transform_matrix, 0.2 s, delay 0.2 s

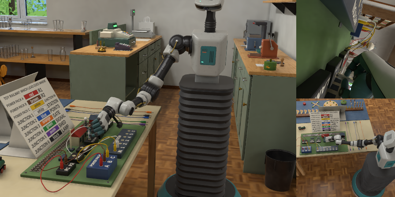R 659 -520 814, 51 -74 -44, 82 57 0, 0, tips 18 35 106, 19 56 108, 7 46 62, -10 43 56, -22 42 51. Base. Camera 2112 39 1416, -95 -18 -26, -19 98 2
matrix: -0.253 0.820 0.513 0.659 0.360 0.572 -0.737 -0.520 -0.898 -0.002 -0.440 0.814; gripper: 0.000; thumb: 0.018 0.035 0.106; index: 0.019 0.056 0.108; middle: 0.007 0.046 0.062; ring: -0.010 0.043 0.056; little: -0.022 0.042 0.051
base: 0.000 0.000 0.000

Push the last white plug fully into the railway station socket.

matrix: -0.257 0.821 0.510 0.658 0.362 0.571 -0.737 -0.520 -0.896 -0.005 -0.444 0.810; thumb: 0.021 0.051 0.097; index: 0.023 0.040 0.097; ring: -0.010 0.043 0.057
